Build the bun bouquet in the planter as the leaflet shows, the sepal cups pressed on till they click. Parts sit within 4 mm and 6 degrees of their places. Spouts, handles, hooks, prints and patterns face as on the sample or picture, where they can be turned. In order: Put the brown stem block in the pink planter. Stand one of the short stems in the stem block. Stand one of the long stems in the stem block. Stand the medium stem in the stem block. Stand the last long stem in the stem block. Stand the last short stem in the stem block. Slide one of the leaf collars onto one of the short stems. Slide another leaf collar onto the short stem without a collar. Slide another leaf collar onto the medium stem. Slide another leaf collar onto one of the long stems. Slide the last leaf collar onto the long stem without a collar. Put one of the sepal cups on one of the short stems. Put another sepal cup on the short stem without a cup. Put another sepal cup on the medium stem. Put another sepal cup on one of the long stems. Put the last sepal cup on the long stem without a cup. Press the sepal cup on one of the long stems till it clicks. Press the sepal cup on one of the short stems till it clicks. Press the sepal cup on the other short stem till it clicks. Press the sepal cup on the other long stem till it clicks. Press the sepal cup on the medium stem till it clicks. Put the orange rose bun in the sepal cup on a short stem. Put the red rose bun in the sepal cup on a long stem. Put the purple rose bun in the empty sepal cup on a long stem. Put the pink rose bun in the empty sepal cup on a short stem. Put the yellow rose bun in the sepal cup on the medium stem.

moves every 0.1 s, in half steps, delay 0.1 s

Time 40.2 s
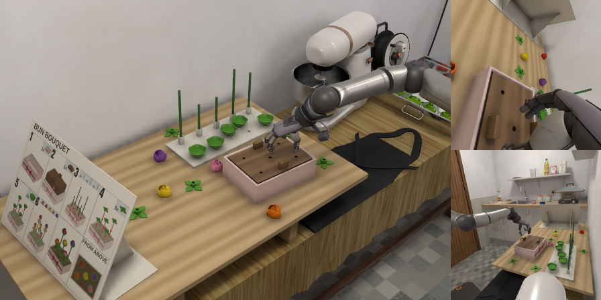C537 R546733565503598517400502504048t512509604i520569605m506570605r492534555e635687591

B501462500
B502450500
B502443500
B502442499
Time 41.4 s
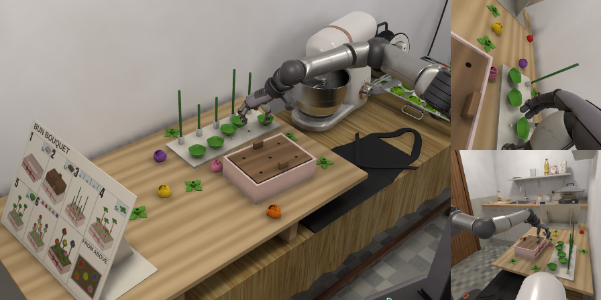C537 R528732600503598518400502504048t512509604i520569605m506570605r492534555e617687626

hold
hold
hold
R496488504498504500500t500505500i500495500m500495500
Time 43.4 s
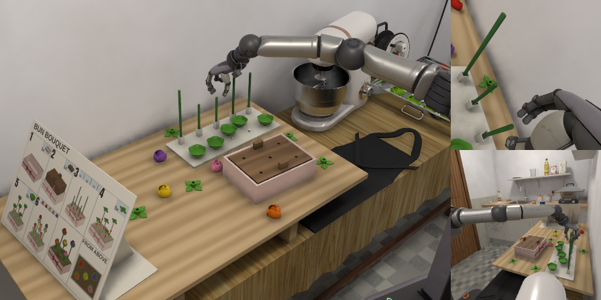C537 R499727632500600500411500545028t512519604i520559605m506559605r492534555e594679606

hold
hold
R502500500
R504500500
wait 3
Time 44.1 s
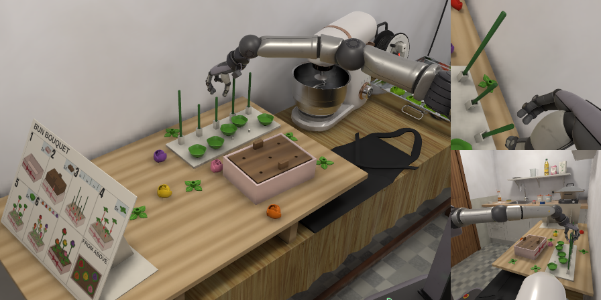C537 R499727632500600500411500545028t512519604i520559605m506559605r492534555e594679606

R496506500498500498500t500504500i500496500m500496500
R492518500496500498500t500505500i500495500m500495500
R492532498t500505500i500495500m500495500
R496542498t500504500i500495500m500495500
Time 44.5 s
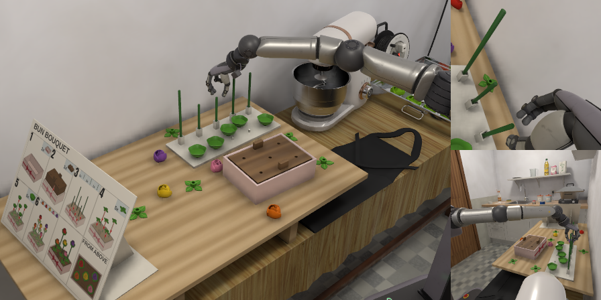C537 R498729632501600499411501545020t513523604i520556605m506555605r492534555e591681602

R500540498t500504500i500495500m500495500
R502534498t500504500i500495500m500495500
R504520498t500504500i500495500m500495500
Rt500504500i500494500m500495500
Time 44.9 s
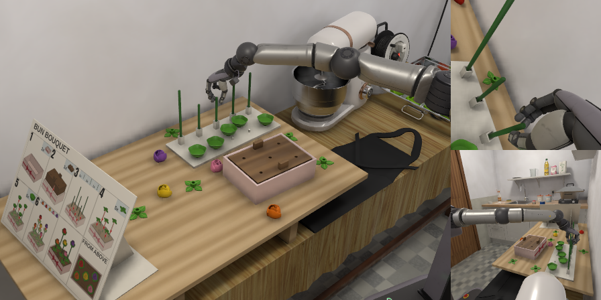C537 R498735632501600498411502545010t513527604i520550606m506549605r492534555e590684601

R504502498t500504500i500494500m500495500
Rt500505500i500494500m500495500
Rt500502500i500497500m500498500
Rt500504498i499498498m499498498r500500499
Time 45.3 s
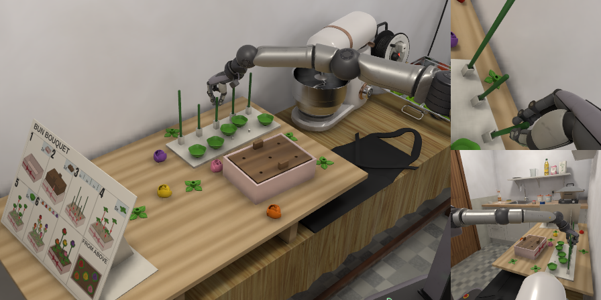C537 R498736632501600498411501545002t513530605i521544606m506545606r492534555e590684601

Rt500505498r500500498
Rt500507498i499496499m500496499r500500497
Rt501506499
hold
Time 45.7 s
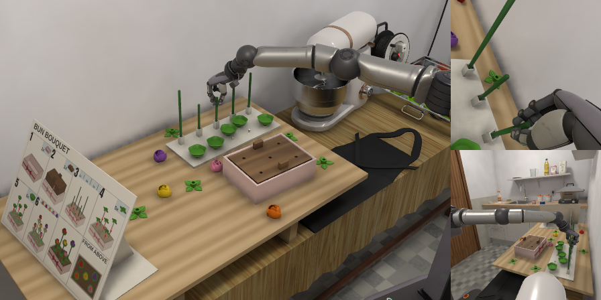C537 R498736632501600498411502545000t512532604i520544606m505544605r492534553e590684601

hold
hold
R502484498r500501499
R502468498
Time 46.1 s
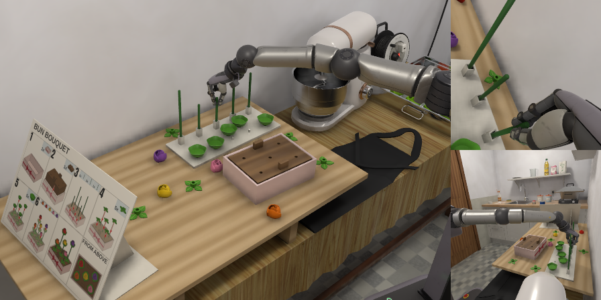C537 R498736632501600499411502545000t513531605i520543606m506543606r492534552e590684601

R502448498
R506432496
R521426485500502500500
R537428470e559460571
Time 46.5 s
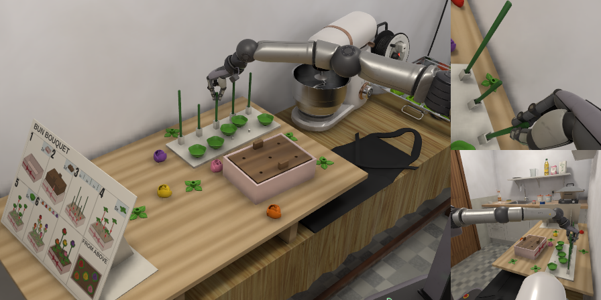C537 R498729632501600499411501545000t513531605i520543606m506543606r492535551e591679603

R562436449500504500500e582476592
R583446432500504500500e590504594
R596456416502506502500
R604464409502506502500
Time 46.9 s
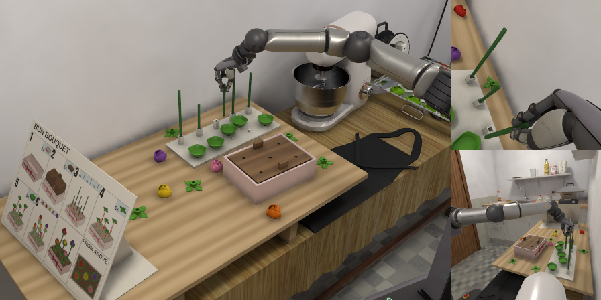C537 R507719625502600498412502547000t513531605i520543606m506543606r492535551e605677618

R607472407502506502500
R609478407
R609486407500506500500
R609494407
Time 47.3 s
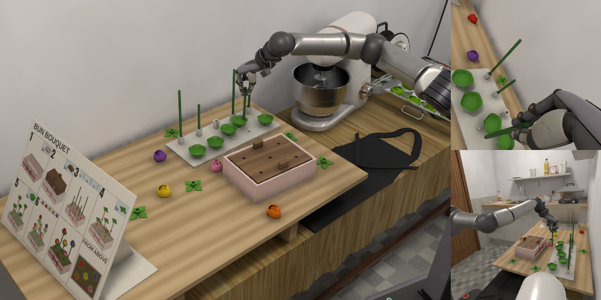C537 R524715610500600499413500549000t513531605i520543606m506543606r492535551e615685625

R606502409500506498500
R600508413
R581516430500504498500
R558520449
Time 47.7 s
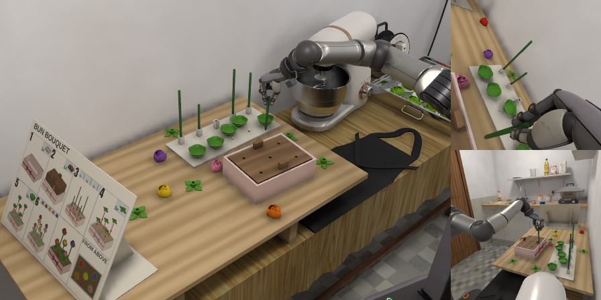C537 R540715596499600500415500552000t513531605i520543606m506543606r492535551e620691628

R535518470500502498500
hold
hold
hold
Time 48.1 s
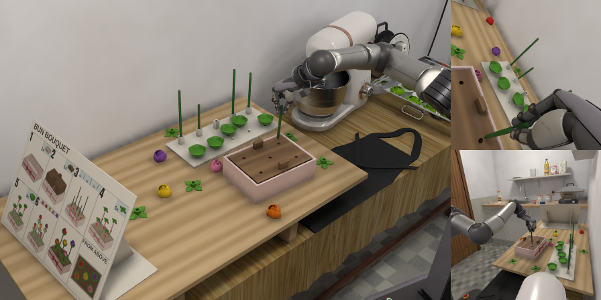C537 R546718591500600500415500553000t513531605i520543606m506543606r492535551e621692628

hold
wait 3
R498500498
Rt502507498
hold
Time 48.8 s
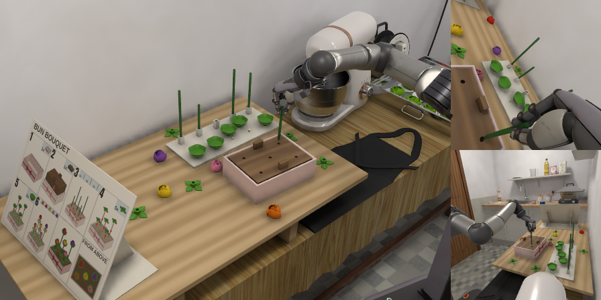C537 R545718591500600500415500553000t513531605i520543606m506543606r492535551e621691628

hold
hold
R504506498
R506512498
R506514500
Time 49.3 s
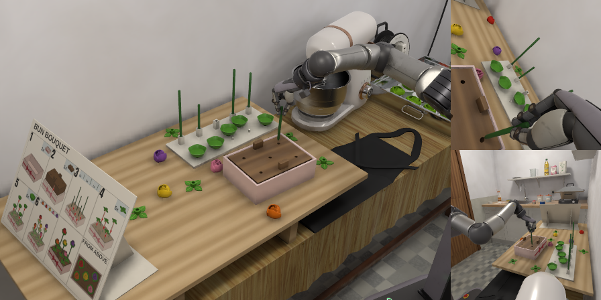C537 R546718591500600500415500553000t513531605i520543606m506543606r492535551e622692628

hold
R502502498
hold
hold
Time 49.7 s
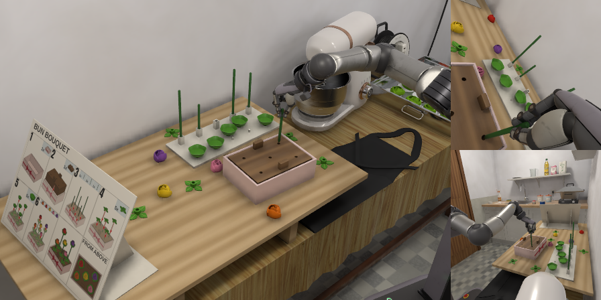C537 R546720591500600500415500553000t513531605i520543606m506543606r492535551e622692628

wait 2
R500502500
R500506500
R500512500
R500516498
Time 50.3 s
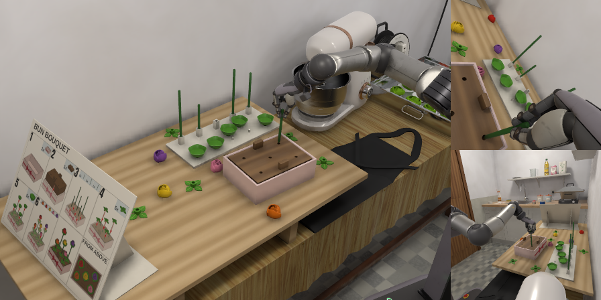C537 R546721592500600500415500553000t513531605i520543606m506543606r492535551e622692628

R502516498
R502514498
hold
hold
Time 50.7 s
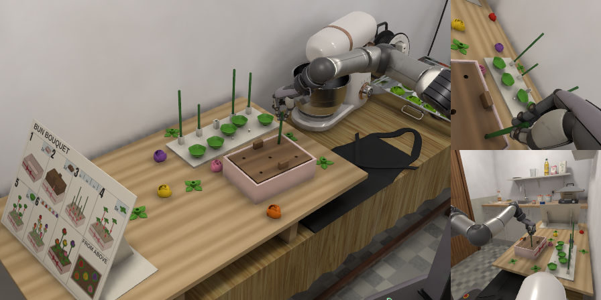C537 R546723592500600500415500553000t513531605i520543606m506543606r492535551e623693628

hold
hold
R500510498
R498524498502500498500
R498542500
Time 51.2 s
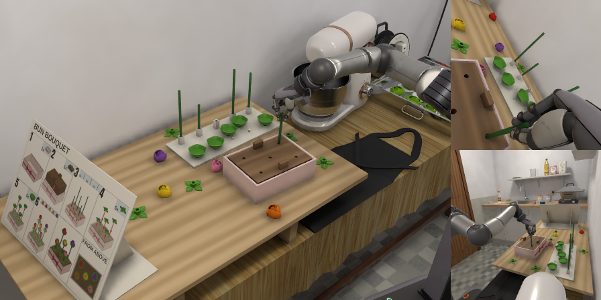C537 R546724592500600500415500553000t513531605i520543606m506543606r492535551e623693628

R498554500
R500554500
R500546502
R502534500
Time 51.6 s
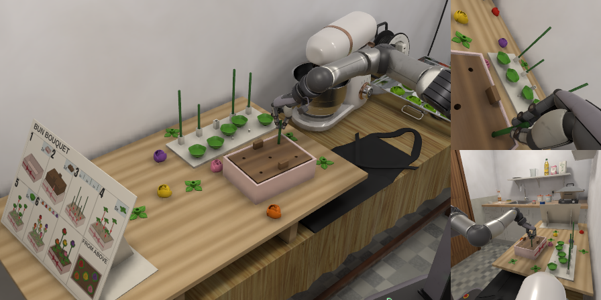C537 R546732592501600500415501553000t513531605i520543606m506543606r492535551e623693629

R500522500
hold
R500506500
hold
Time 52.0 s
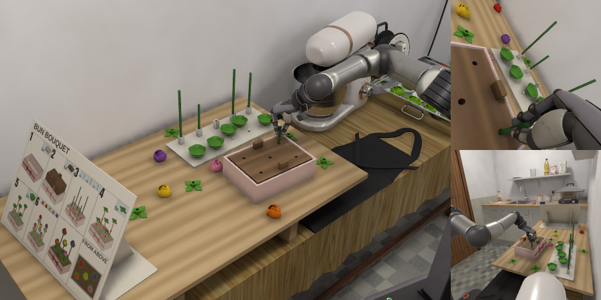C537 R546736592501600500415501553000t513531605i520543606m506543606r492535551e624694629

hold
hold
R502498498t501503499i500499500m500498499
R502496498t499500500i500501500m500500501
R500494498t500498500m500502500
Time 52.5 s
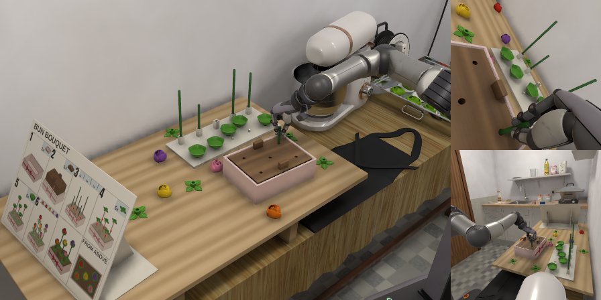C537 R546736592501600500415501553000t513530605i521543606m506543606r492535551e624694629

R500490498t500497500i500503501m500503500
R500480498t501497499i501507501m500504499
R500466498t500493500i500512500m500510500r500500501
R500446500t500489500i500517499m500515500r500499503
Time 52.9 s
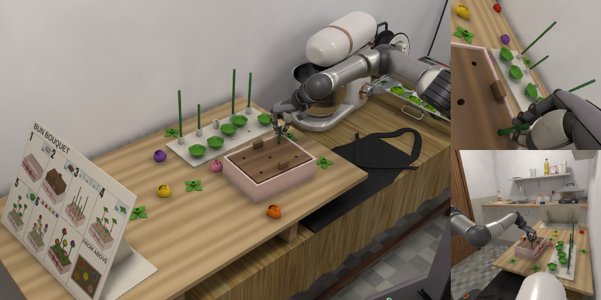C537 R546734592501600500415500553007t513527605i520546607m506547606r492535551e624693629

R496428506500498500500t500493500i499513499m500512500
R485412523i500507499r500499503
R472406545500496500500m499501500
R457410568500496500500
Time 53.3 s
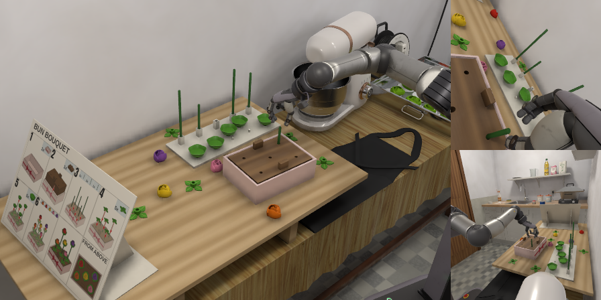C537 R544723594501600500415501552028t513519605i520560606m506560606r492534555e623693628

R446422586500494500500
R437434597
R433446603500494500500
R431456607
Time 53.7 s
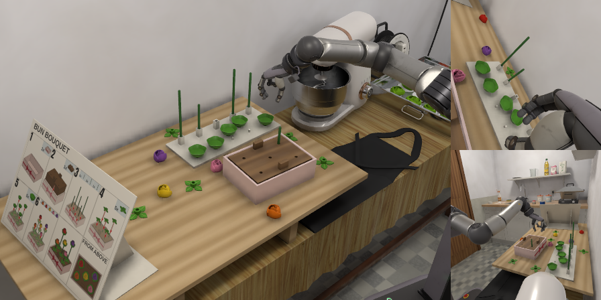C537 R536711608501600500413501550028t513519605i520559605m505559606r492534555e620690628

R431466611502494502500
R431474613
R429480613502496502500
R431490611500496502500
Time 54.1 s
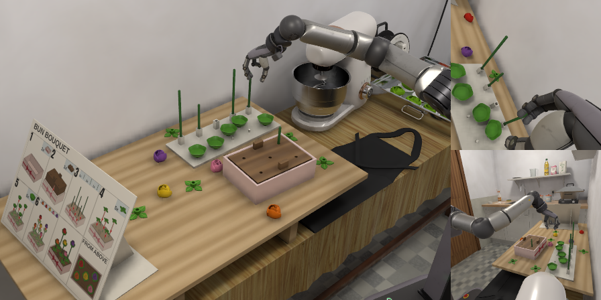C537 R524706625501600500412501547028t513519605i520560605m505559606r492534555e615684625

R433498603500496502500
R448508582502496502500
R463512556
R481510531
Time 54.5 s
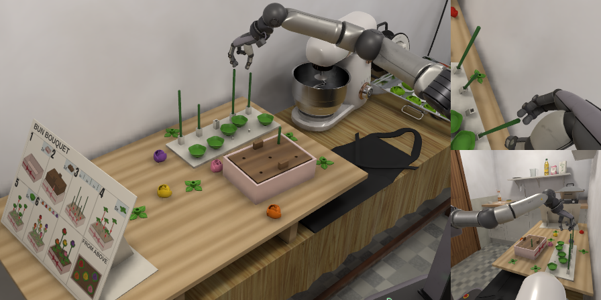C537 R514706641501600499411501545028t513519605i520560605m505559606r492534555e607677619

hold
hold
R502500500
hold
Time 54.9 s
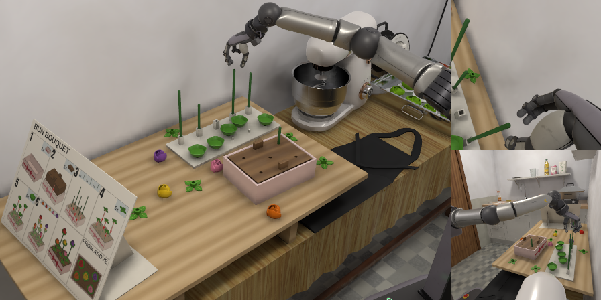C537 R512707644500600500411500545028t513519605i520560605m505559606r492534555e606676618

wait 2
R496506492502500500500t500505500i500496500m500495500
R493518488504500500500t500506500i500495500m500494500
R493532486i500495500m500494500
R496540490t500505500i500495500m500494499
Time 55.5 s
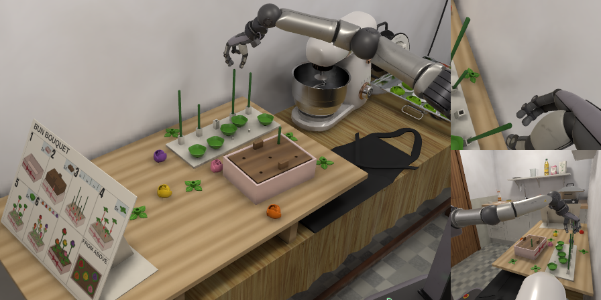C537 R512709643500600501411500545020t513523605i520556605m505555606r492534555e606676618

R500540496t499505500i500495500m500494500
R502534498t499505500i500495500m500494500
R502522498t500505500i500494500m500495500
Rt500505500i500494500m500494500
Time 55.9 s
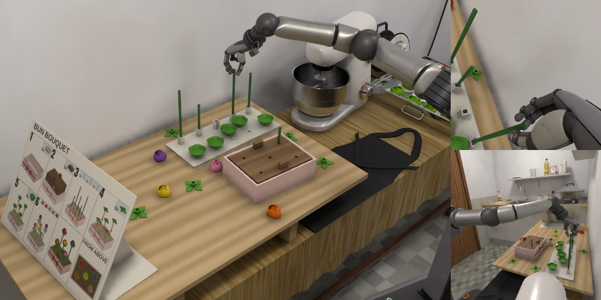C537 R511715643500600502411500545008t512529605i520550606m505548606r492534555e606678619

Rt500505500i500494500m500495500
Rt500506500i500494500
Rt500504498i499498498m500499498
Rt501505498m500499498r500500498
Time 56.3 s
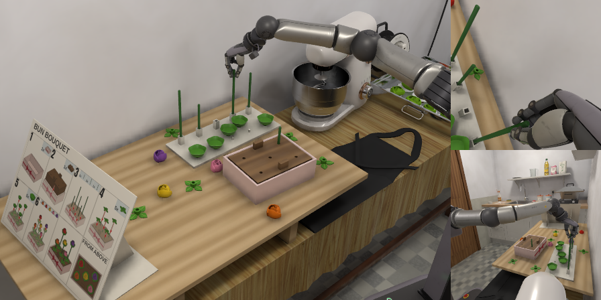C537 R511716642500600502411499545000t512532605i521545606m505544606r492534555e606678619

Ri499499499
Rr500500497
Rt500503499i499497499
hold
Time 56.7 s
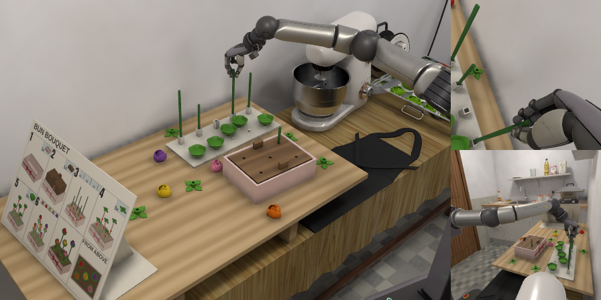C537 R511716643500600502411500545000t513533604i520546606m505544605r492534553e606678619

hold
R500484498r500501499
R502468498
R502446498
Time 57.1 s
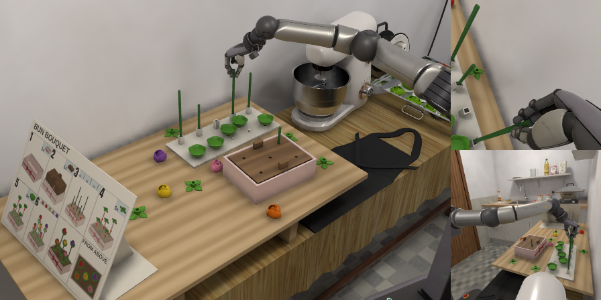C537 R511716643500600502411500545000t513533604i520546605m505544605r492534551e606678619

R506430496500498500500
R521420489500494500500
R541418478500490500500
R570428461500486500500
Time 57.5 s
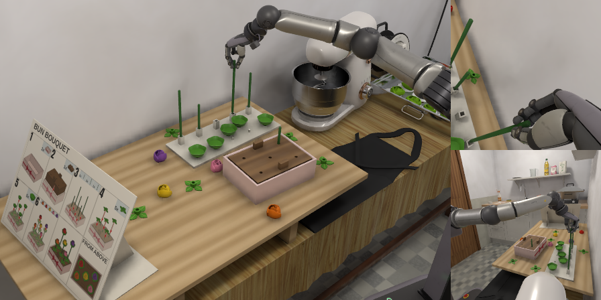C537 R512705642500600502410500543000t512533604i520546605m505544605r492535551e607676619

R595440446500482500500
R609456433500482500500
R612468421500482500500
R610478411500482500500e555568525
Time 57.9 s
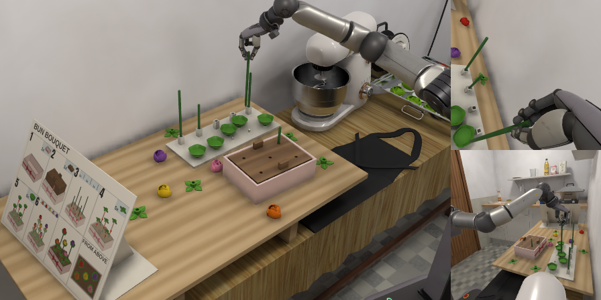C537 R526696634500600501406499535000t512533604i520546605m505544605r492535551e617687626

R605486403498480498500
R597494394498480498500
R589498386498480498500
R578504378498480498500
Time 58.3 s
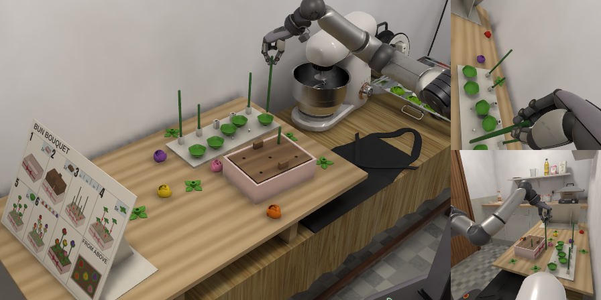C537 R542694619499600501403499525000t512533604i520546605m505544605r492535551e624695629

R568508373498480498500
R558512367498480498500
R548514364498480498500
R538514364498480498500
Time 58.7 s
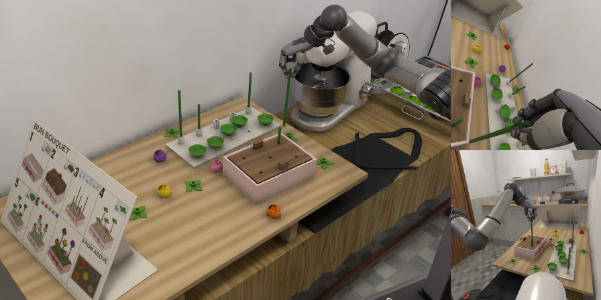C537 R553695599499600501401499515000t512533604i520546605m505544605r492535551e626697629

R530514369498482498500
R519512391498484498500
R512510418
R506506452498494500500
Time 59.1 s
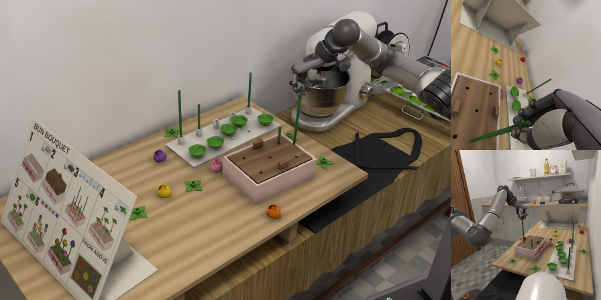C537 R557697579500600500400500505000t512533604i520546605m505544605r492535551e622692628

R503504476
R502500490500498500500
hold
hold
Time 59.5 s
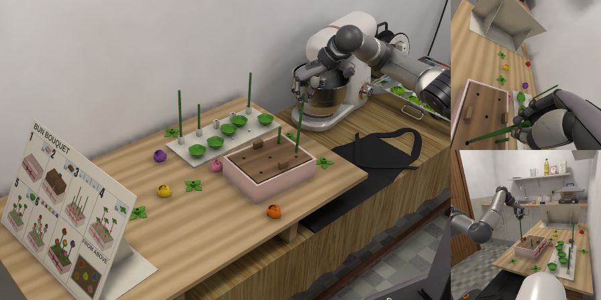C537 R558698575500600500400500503000t512533604i520546605m505544605r492535551e621691628

hold
R502504500
R502508500
R502512500
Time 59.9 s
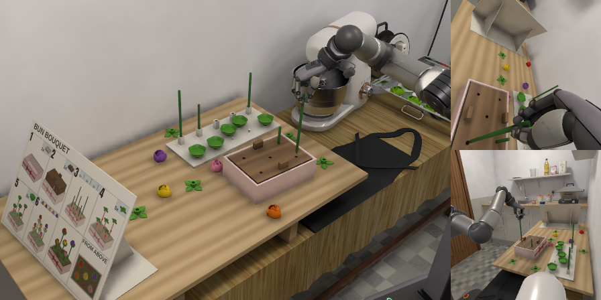C537 R558698575500600500400500503000t512533604i520546605m505544605r492535551e621691628

R500510498
R500510498
R500510498
R502514498
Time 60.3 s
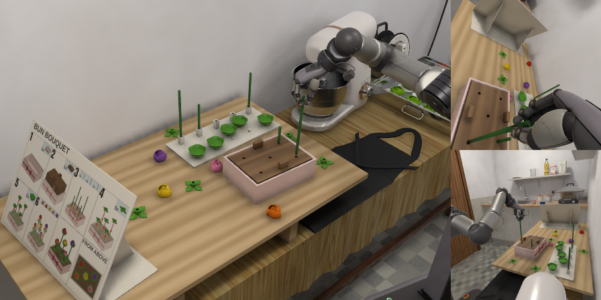C537 R558700575500600500400500503000t512533604i520546605m505544605r492535551e622692628

R502516498
R502516498
R500514498t499503499
hold
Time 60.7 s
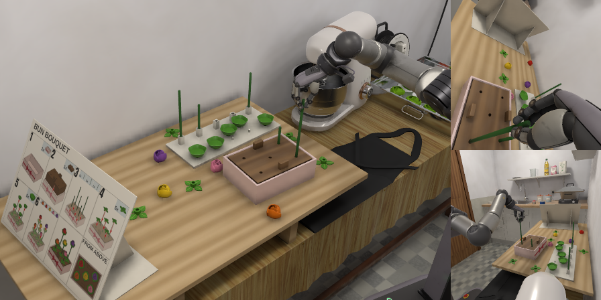C537 R558703575500600500400500503000t512533604i520546605m505544605r492535551e623693628

hold
hold
hold
R500512498
R500526500
